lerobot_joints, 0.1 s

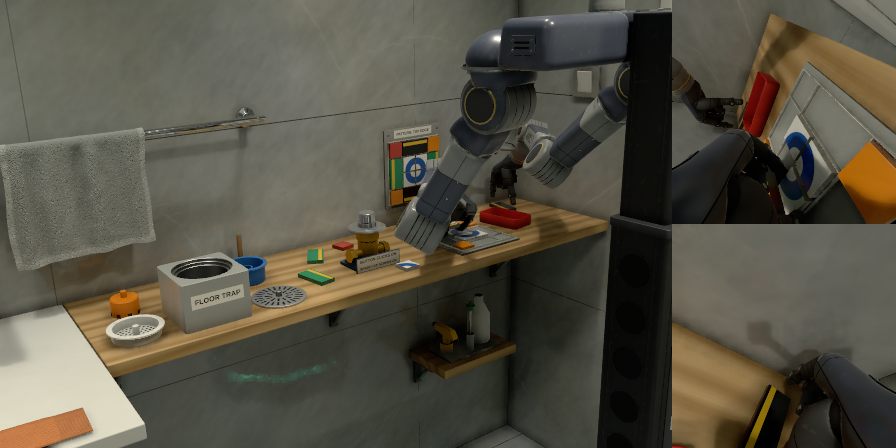R joints -4 50 53 57 -20 -59 -31, 646 -381 858, 0 0 -100, 98 -21 0, 63, tips 15 -6 125, 15 100 125, 6 44 74, -10 40 66, -21 39 60. L joints 10 35 -59 76 39 -50 -56, 526 -82 843, 49 0 -87, 0 100 0, 22, tips 15 -21 124, 15 -72 126, 7 -45 65, -10 -42 57, -22 -41 52. Torso joints 620. Base. Camera -811 1107 1400, 81 -50 -29, -54 -84 -5
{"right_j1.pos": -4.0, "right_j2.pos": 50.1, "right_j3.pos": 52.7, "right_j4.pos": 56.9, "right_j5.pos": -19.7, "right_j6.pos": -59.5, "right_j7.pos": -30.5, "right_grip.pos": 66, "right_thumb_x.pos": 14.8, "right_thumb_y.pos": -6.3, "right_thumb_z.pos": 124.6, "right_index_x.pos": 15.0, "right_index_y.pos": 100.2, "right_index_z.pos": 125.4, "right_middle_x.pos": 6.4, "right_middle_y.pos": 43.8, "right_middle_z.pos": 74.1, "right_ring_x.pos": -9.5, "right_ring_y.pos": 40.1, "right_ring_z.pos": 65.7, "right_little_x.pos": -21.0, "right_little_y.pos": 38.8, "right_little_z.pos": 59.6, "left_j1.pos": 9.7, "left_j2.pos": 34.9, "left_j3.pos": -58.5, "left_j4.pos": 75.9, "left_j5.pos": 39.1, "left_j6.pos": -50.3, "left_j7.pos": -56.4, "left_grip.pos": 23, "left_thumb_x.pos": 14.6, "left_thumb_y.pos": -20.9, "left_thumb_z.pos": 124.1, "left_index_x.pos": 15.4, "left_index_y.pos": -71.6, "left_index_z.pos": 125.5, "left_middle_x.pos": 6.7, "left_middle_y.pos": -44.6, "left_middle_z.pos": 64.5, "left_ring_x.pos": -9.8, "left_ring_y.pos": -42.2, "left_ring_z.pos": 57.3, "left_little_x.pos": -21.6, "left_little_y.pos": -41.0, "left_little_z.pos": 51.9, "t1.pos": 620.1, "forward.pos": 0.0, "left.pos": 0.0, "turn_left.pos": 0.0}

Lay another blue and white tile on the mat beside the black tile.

{"right_j1.pos": -4.0, "right_j2.pos": 50.1, "right_j3.pos": 52.7, "right_j4.pos": 56.9, "right_j5.pos": -19.7, "right_j6.pos": -59.5, "right_j7.pos": -30.5, "right_grip.pos": 66, "right_thumb_x.pos": 15.0, "right_thumb_y.pos": -6.1, "right_thumb_z.pos": 124.6, "right_index_x.pos": 15.0, "right_index_y.pos": 100.2, "right_index_z.pos": 125.8, "right_middle_x.pos": 6.5, "right_middle_y.pos": 43.8, "right_middle_z.pos": 74.2, "right_ring_x.pos": -9.6, "right_ring_y.pos": 40.1, "right_ring_z.pos": 65.7, "right_little_x.pos": -20.9, "right_little_y.pos": 39.1, "right_little_z.pos": 60.1, "left_j1.pos": 9.8, "left_j2.pos": 34.7, "left_j3.pos": -58.6, "left_j4.pos": 75.7, "left_j5.pos": 39.1, "left_j6.pos": -49.9, "left_j7.pos": -56.7, "left_grip.pos": 7, "left_thumb_x.pos": 14.8, "left_thumb_y.pos": -27.4, "left_thumb_z.pos": 123.1, "left_index_x.pos": 16.1, "left_index_y.pos": -65.1, "left_index_z.pos": 124.4, "left_middle_x.pos": 6.8, "left_middle_y.pos": -44.6, "left_middle_z.pos": 64.1, "left_ring_x.pos": -9.9, "left_ring_y.pos": -42.1, "left_ring_z.pos": 57.3, "left_little_x.pos": -21.2, "left_little_y.pos": -41.1, "left_little_z.pos": 52.0, "t1.pos": 620.1, "forward.pos": -0.2, "left.pos": -0.2, "turn_left.pos": 0.0}
